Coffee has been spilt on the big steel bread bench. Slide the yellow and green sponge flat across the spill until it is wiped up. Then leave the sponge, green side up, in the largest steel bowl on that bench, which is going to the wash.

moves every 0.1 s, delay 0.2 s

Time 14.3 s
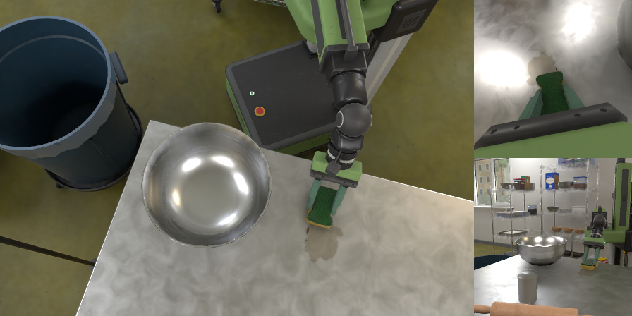C570 R549762304485583446404500528047e557707364

R480501445
R481501439
R482500437
R482500436
R482500437
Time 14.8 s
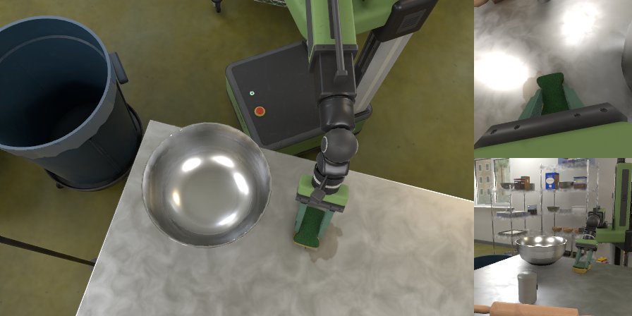C570 R540762285485583446404500528047e550707343

R483500441
R485500448
R488500460
R491500472
R495500484
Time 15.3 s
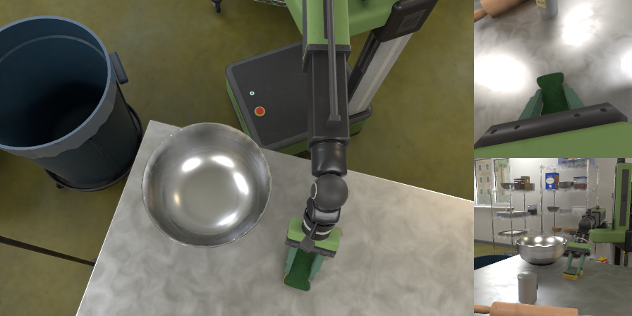C570 R534762261484583447404500528047e545707320

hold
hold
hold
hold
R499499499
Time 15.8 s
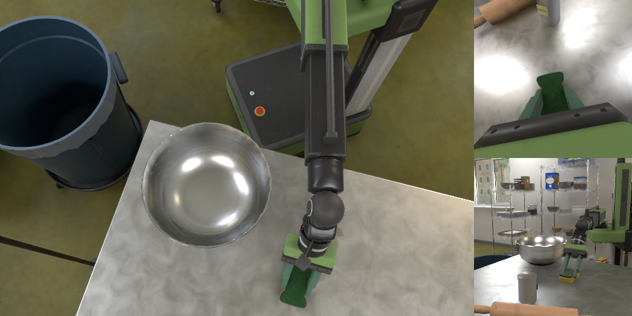C570 R532762256484583446404500528047e544707317

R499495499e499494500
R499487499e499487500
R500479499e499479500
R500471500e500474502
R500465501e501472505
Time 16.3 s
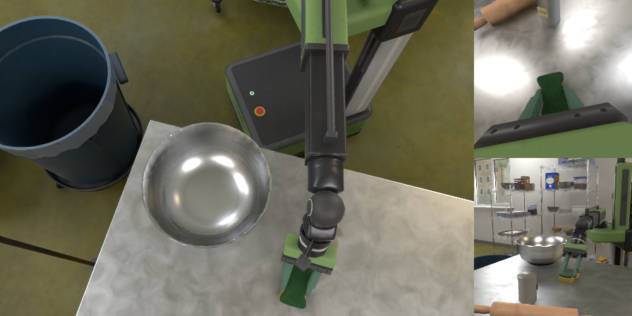C570 R532760256484583446404500528050e544703317

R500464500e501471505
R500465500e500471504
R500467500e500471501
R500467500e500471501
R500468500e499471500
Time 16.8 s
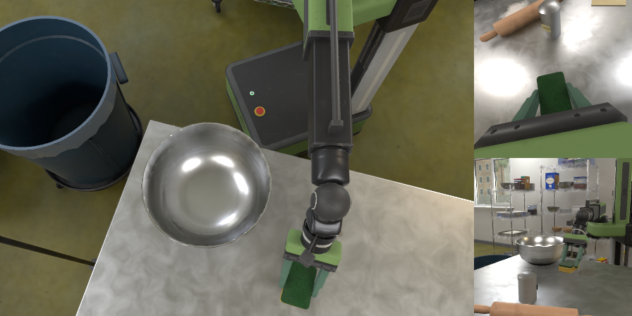C570 R532747256484582445404500528064e544691318

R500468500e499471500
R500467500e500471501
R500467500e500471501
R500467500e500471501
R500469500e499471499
